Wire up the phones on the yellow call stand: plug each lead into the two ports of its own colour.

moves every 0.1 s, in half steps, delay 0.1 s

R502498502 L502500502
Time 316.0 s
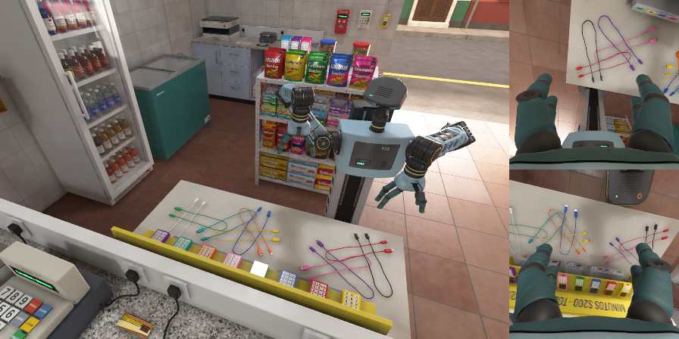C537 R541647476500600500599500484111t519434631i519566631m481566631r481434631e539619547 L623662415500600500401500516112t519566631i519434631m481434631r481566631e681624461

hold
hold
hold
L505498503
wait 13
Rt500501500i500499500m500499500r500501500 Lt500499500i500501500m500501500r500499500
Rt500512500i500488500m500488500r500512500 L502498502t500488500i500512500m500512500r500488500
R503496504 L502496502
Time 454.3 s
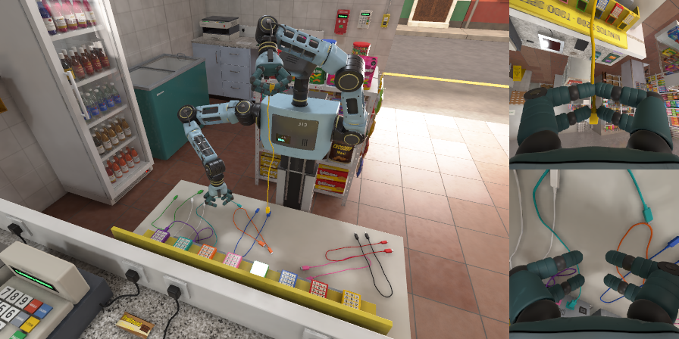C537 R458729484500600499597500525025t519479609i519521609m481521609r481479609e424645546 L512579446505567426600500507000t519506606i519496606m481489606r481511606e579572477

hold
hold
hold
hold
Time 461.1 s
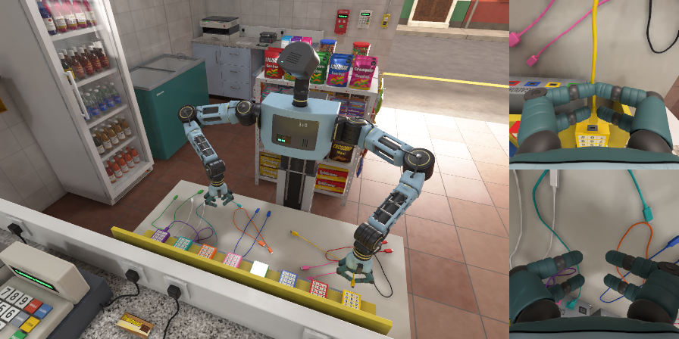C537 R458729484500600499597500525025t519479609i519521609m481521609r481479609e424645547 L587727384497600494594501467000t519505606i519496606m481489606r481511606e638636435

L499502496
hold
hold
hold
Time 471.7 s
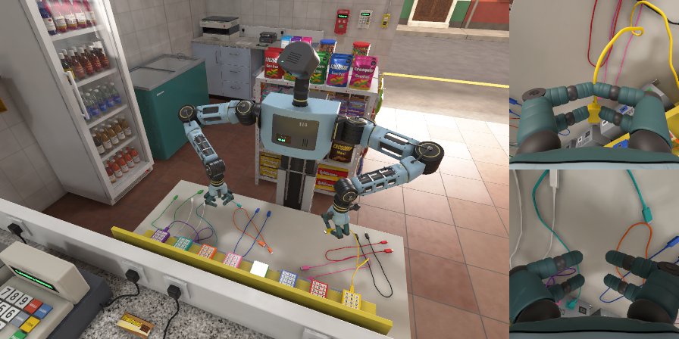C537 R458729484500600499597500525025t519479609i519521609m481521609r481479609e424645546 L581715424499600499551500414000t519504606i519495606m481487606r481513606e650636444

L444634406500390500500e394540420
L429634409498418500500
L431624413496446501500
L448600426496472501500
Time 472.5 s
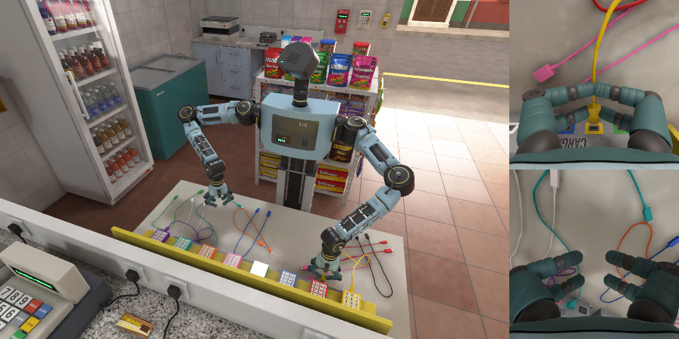C537 R458729484500600499597500525025t519479609i519521609m481521609r481479609e424645547 L567748399500600499593499464000t519504606i519495606m481487606r481513606e623649429

L500502498
hold
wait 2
L502498498
L501498492498498502500
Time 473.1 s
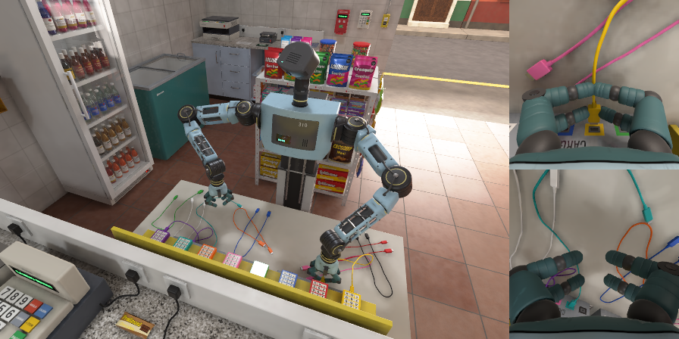C537 R458729484500600499597500525025t519479609i519521609m481521609r481479609e424645547 L567749399500600498593499464000t519504606i519495606m481487606r481513606e622650429

L498498490
L498498488
L496498489
L496498489
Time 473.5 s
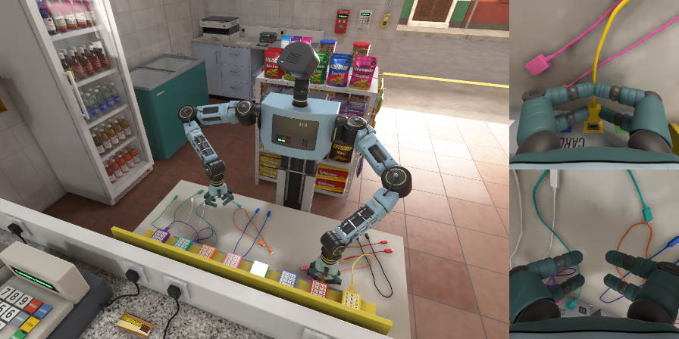C537 R458729484500600499597500525025t519479609i519521609m481521609r481479609e424645547 L567749397499600498594500465000t519504606i519495606m481487606r481513606e622650429

L496500489
L496500487
L496500487
L495498483
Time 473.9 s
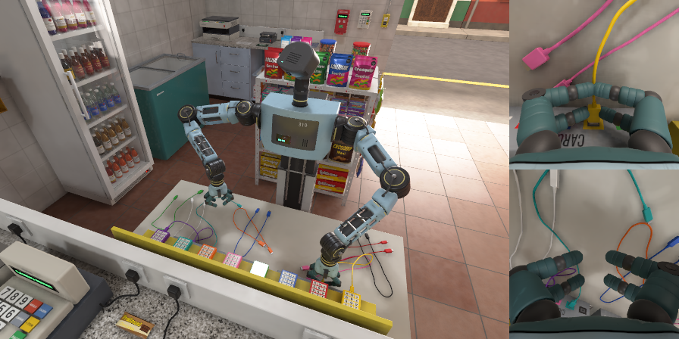C537 R458729484500600499597500525025t519479609i519521609m481521609r481479609e424645547 L566749395499600498594500465000t519504606i519495606m481487606r481513606e620650429

L494498481
L492498479
L495500483
L496498487
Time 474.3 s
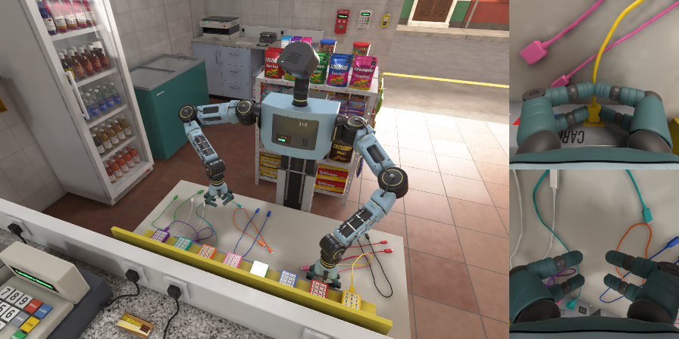C537 R458729484500600499597500525025t519479609i519521609m481521609r481479609e424646546 L565749393499600498594500465000t519504606i519495606m481487606r481513606e619651428

hold
hold
hold
L499498494
L502498502m500521481r500479481
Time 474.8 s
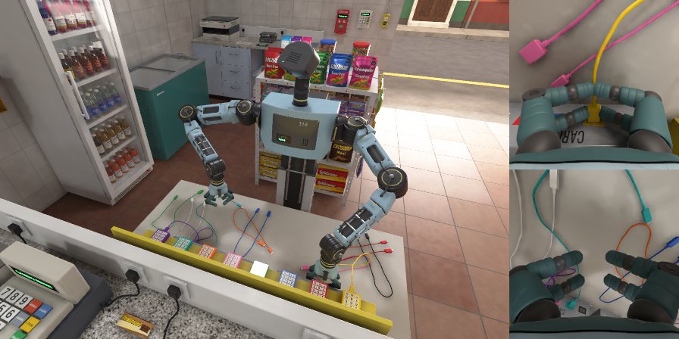C537 R458729484500600499597500525025t519479609i519521609m481521609r481479609e424646546 L565749393499600497594500465000t519504606i519495606m481487606r481513606e619651429

Lt500493493i500513488m500516487r500483487
Lt500505500i500499498m500505497r500495497
Lt500513503i500488503m500496502r500504502
L500498500t500514503i500486503m500494503r500506503
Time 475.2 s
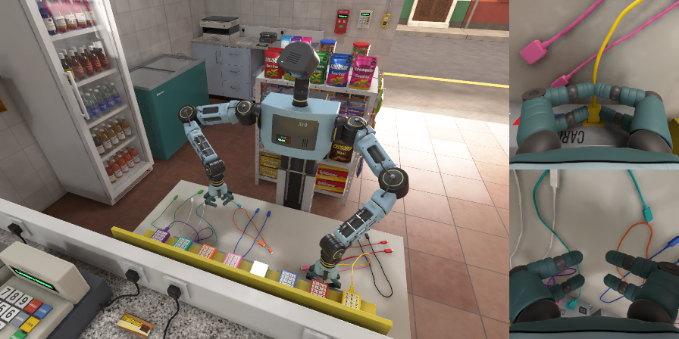C537 R458729484500600499597500525025t519479609i519521609m481521609r481479609e424646546 L565749393499600497594500465000t519507606i519494606m481486607r481514607e620651429

Lt500513503i500486503m500494503
Lt500505501i500493501m500495502r500504502
Li500498501m500499501r500501501
Lt500499500i500501500
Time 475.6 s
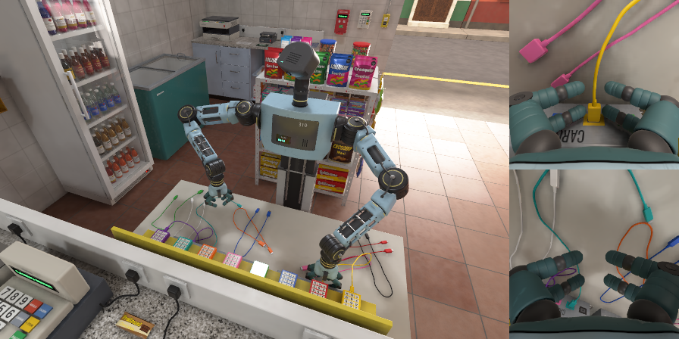C537 R458729484500600499597500525025t519479609i519521609m481521609r481479609e424645547 L565749393499600498594500465024t519520609i519480609m481480609r481519609e620651428

Lt500499500m500501500r500499500
hold
hold
R509506484500484500500 L500474502e504482497
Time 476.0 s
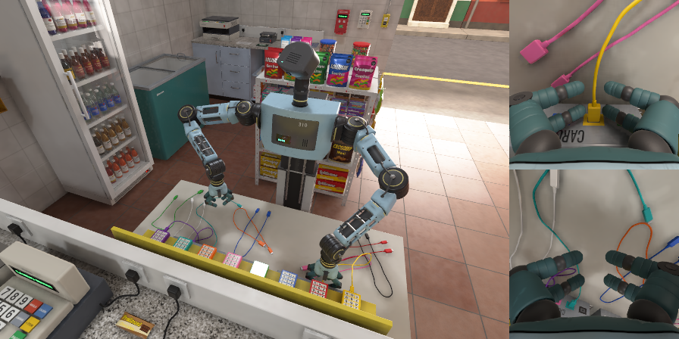C537 R458729484500600499597500525025t519479609i519521609m481521609r481479609e424645547 L565748393499600498594500465022t519519609i519481609m481481610r481519610e620651429

R520514466500464500500 L502446502e514468498
R531524446500436500500 L502402502e531448501
R538532430500416500500 L503372504e537442503
R544536419500414502500 L510352523502502500500e551434511
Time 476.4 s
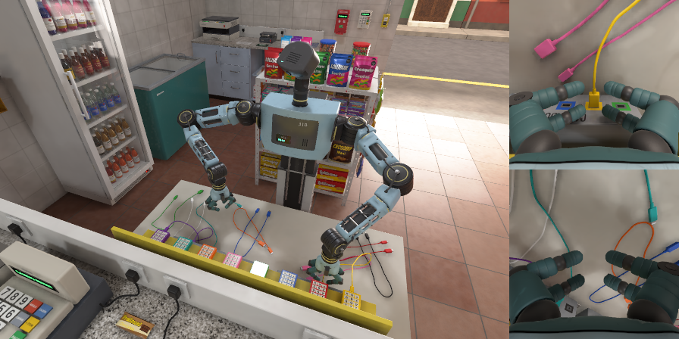C537 R462733477500600500586500552025t519479609i519521609m481521609r481479610e424651538 L565736393499600497594500465022t519519609i519481609m481481610r481518610e624644429

R550536416500426502500 L519352551
R546530429498452502500 L538386595504500497500
R539522446498474500500e520528433 L551428633504500497500
R525514469e513512457 L561472658
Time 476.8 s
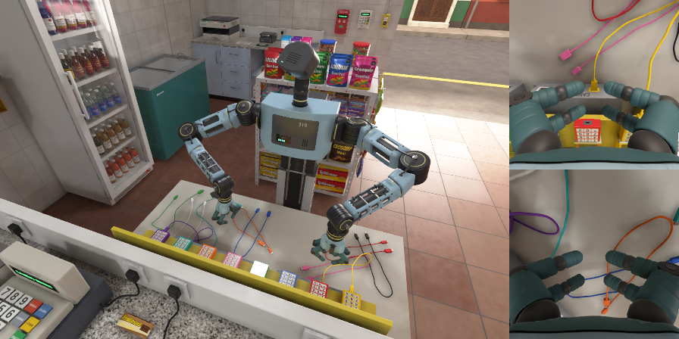C537 R469738464500600501564500577025t519479609i519521609m481521609r481479609e428658523 L570716405499600498594500465022t519519609i519481609m481481610r481518610e637635434

R515506483e508504474 L563504666506500497500
L558540650
L548566628
L534574589
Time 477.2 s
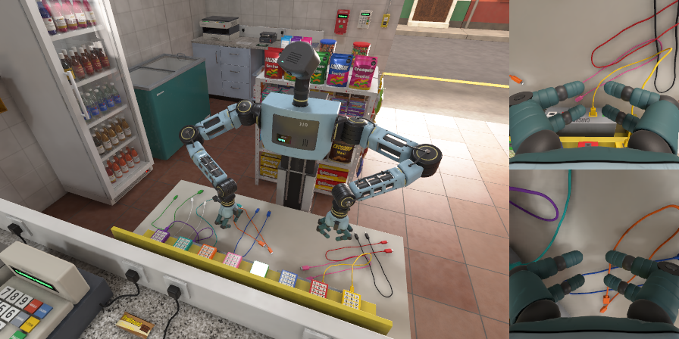C537 R471739462500600500563500578025t519479609i519521609m481521609r481479609e429658520 L578719427500600499594499465022t519519609i519481609m481481610r481518610e647636442

L523564559
L514542532
R500500502 L507524517
hold
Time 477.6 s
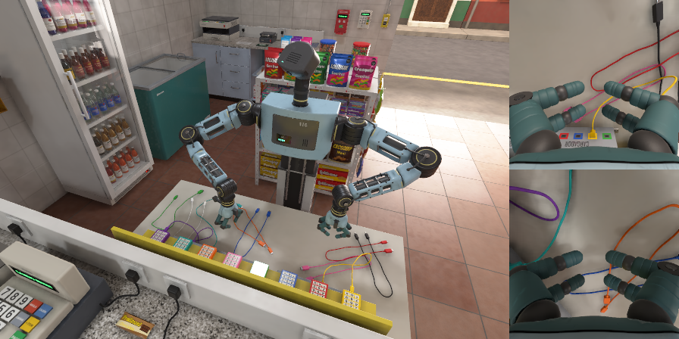C537 R471739462500600500563500578025t519479609i519521609m481521609r481479609e429658520 L582729437501600500594499465022t519519609i519481609m481481610r481518610e650640445

hold
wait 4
R499500504
hold
hold
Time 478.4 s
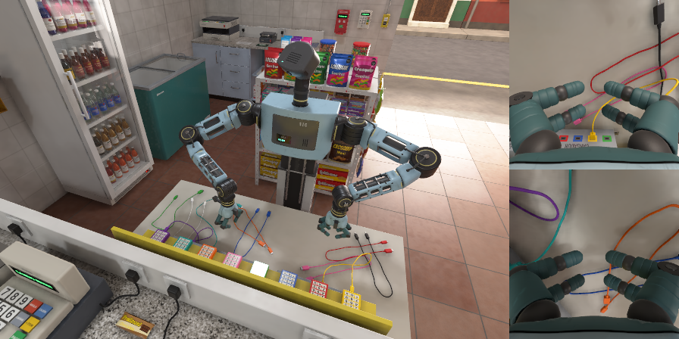C537 R471739462500600500563500578025t519479609i519521609m481521609r481479609e429658520 L582729437501600500594500465022t519519609i519481609m481481610r481518610e650641445

hold
B500501500
B500508500
B501522500
